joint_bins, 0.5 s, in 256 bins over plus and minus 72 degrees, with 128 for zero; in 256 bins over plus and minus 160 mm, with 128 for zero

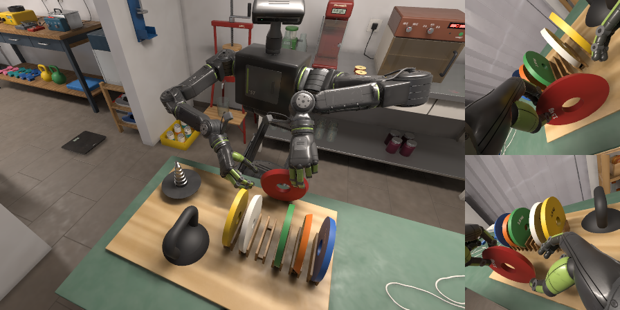R joints 73 18 -81 95 -129 29 -83, 492 177 92, -21 86 -47, 97 23 0, 48, tips 15 15 125, 23 78 125, 6 78 126, -10 40 66, -22 39 60. L joints 131 59 -125 127 -119 85 -105, 456 317 124, 3 31 -95, -96 -25 -11, 8, tips 17 -36 124, 26 -58 125, 7 -59 126, -10 -42 56, -22 -42 51. Torso joints 282. Base. Camera 941 396 637, -62 -41 -67, -54 84 -1

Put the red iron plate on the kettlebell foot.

128 127 128 128 127 128 129 127 128 128 128 128 128 128 128 128 128 128 128 128 128 128 128 125 132 131 128 125 124 117 0 128 128 128 128 128 128 128 128 128 128 128 128 128 128 128 128 128 128 128
